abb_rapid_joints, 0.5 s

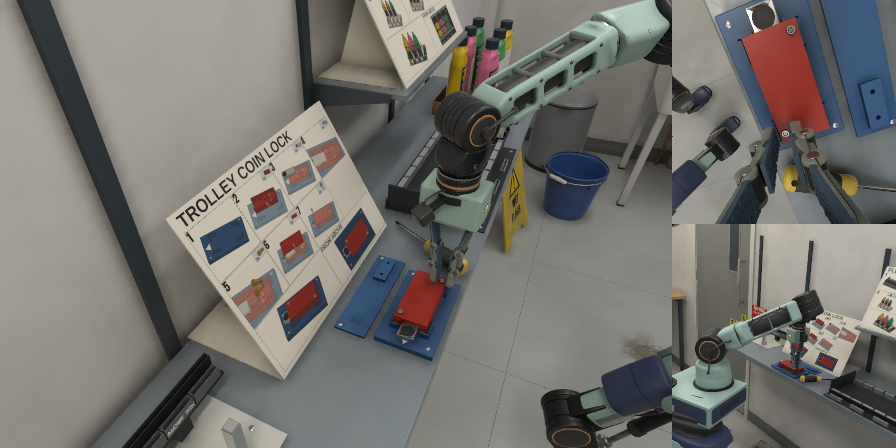R joints 67 61 80 107 116 -73 -32, 485 -121 60, 0 0 -100, 91 -42 0, 16. Torso joints 305. Camera 585 472 615, 11 -78 -61, -99 -12 -3
MoveAbsJ [67.4,61.2,79.7,107.0,115.9,-73.0,-32.2], vmax, fine, tool0;
g_MoveTo 15.6;
Set_torso [305.1];

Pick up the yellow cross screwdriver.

MoveAbsJ [70.1,60.2,83.3,111.7,110.0,-74.0,-47.8], vmax, fine, tool0;
g_MoveTo 33.0;
Set_torso [306.1];
